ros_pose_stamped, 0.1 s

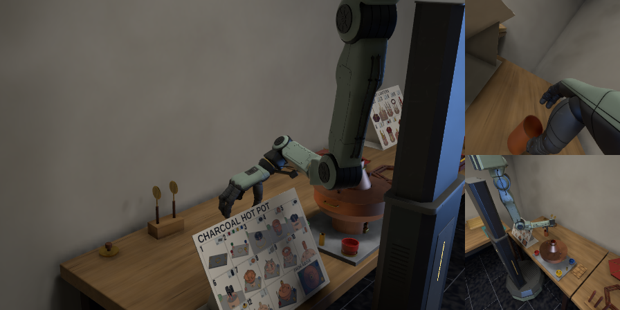R 466 -41 121, 10 21 -97, 43 87 24, 82, tips 20 6 149, 31 107 150, 8 107 150, -13 49 79. Base. Camera -448 1199 872, 57 -75 -34, -79 -61 2
pose: {position: {x: 0.4659, y: -0.0411, z: 0.1214}, orientation: {x: 0.228, y: 0.966, z: 0.117, w: 0.025}}
gripper: {position: 0.0819}
thumb: {thumb_x: 0.0196, thumb_y: 0.0058, thumb_z: 0.1488}
index: {index_x: 0.0308, index_y: 0.1068, index_z: 0.1504}
middle: {middle_x: 0.0084, middle_y: 0.1070, middle_z: 0.1499}
ring: {ring_x: -0.0134, ring_y: 0.0487, ring_z: 0.0793}
base: {forward: 0.0000, left: 0.0000, turn_left: 0.000}

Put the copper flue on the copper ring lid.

pose: {position: {x: 0.4661, y: -0.0416, z: 0.1149}, orientation: {x: 0.228, y: 0.966, z: 0.117, w: 0.025}}
gripper: {position: 0.0793}
thumb: {thumb_x: 0.0196, thumb_y: 0.0083, thumb_z: 0.1488}
index: {index_x: 0.0308, index_y: 0.1052, index_z: 0.1504}
middle: {middle_x: 0.0084, middle_y: 0.1035, middle_z: 0.1499}
ring: {ring_x: -0.0135, ring_y: 0.0487, ring_z: 0.0792}
